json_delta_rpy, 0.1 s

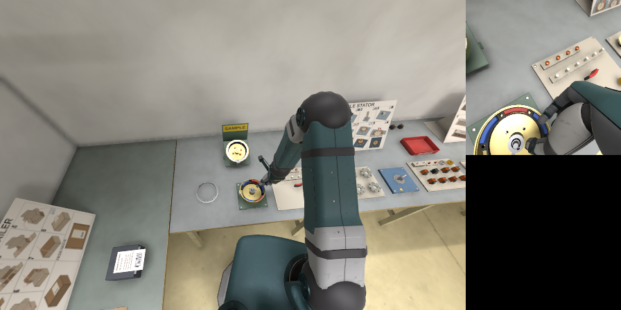R 445 152 912, -23 52 -83, 59 -60 -54, 15, tips 15 26 124, 15 68 126, 6 43 74. Base. Head 14 55. Camera 10 190 1758, 56 14 -82, 24 -97 0

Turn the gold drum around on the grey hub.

{"arm": {"position": {"x": 3.1, "y": -2.4, "z": -9.9}, "rotation": {"roll": -0.8, "pitch": 2.3, "yaw": -1.2}, "grip": 0.16}}
